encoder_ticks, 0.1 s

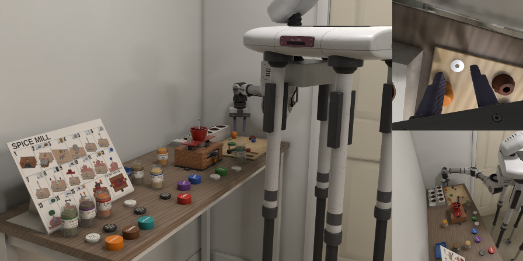R joints 63 88 -92 62 -91 87 -140, 795 -343 51, 0 0 -100, -65 -76 0, 36. Torso joints 685. Base. Camera -942 1361 620, 76 -61 -23, -63 -78 0
2761,3048,1004,2751,1014,3043,455,36,685,0,0,2048

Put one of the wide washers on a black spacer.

2761,3044,1002,2750,1012,3040,454,36,685,0,0,2048
